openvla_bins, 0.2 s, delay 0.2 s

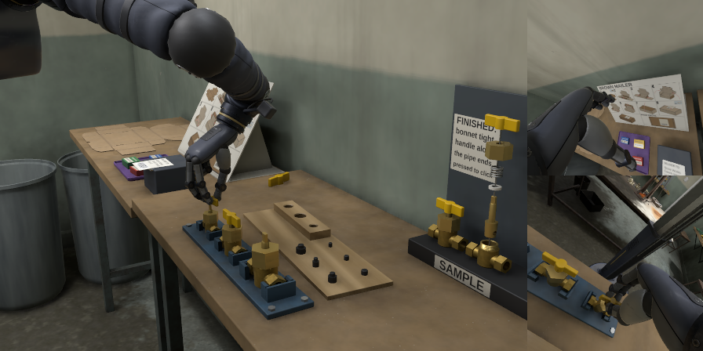R -101 39 1089, 5 96 29, -89 17 -43, 5, tips 15 35 124, 24 55 125, 6 57 126, -10 43 56, -22 42 51. L -215 -420 1432, 2 95 30, -48 27 -83, 96, tips 15 12 123, 21 -106 124, 4 -106 125, -13 -107 122, -28 -104 102. Base. Camera 448, -3 -95 -30

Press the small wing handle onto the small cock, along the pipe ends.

128 128 128 128 128 128 0 128 128 128 128 128 128 128 128 128 128 128 128 128 128 128 128 128 128 128 128 128 255 128 128 128 128 128 128 128 128 128 128 128 128 128 128 128 128 128 128
